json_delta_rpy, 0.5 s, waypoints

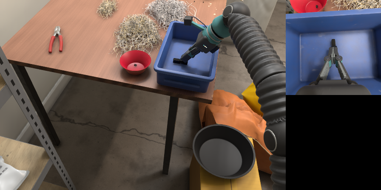R 469 -636 40, 56 -2 -83, -2 -100 1, 0. Camera 411 101 649, 19 -64 -75, -96 -28 -1

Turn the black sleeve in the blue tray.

{"arm": {"position": {"x": 0.2, "y": 6.3, "z": 2.0}, "rotation": {"roll": 0.2, "pitch": 0.0, "yaw": 0.3}}}
